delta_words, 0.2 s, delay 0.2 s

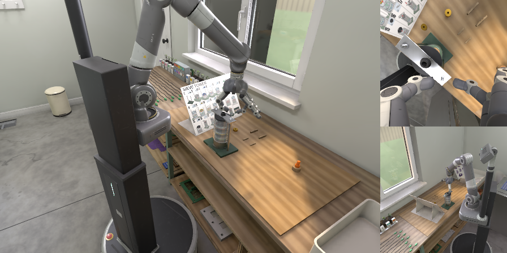R 208 526 971, 0 100 0, 95 0 -30, 37, tips 0 -31 158, 30 120 161, 0 30 160, -30 125 157. Base. Camera 780, 0 53 85, 100 0 0

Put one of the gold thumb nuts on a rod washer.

R right 32 down 22 away 86 ccw 22 open 5t500497500i500503497m500502500r500500500 B500500500
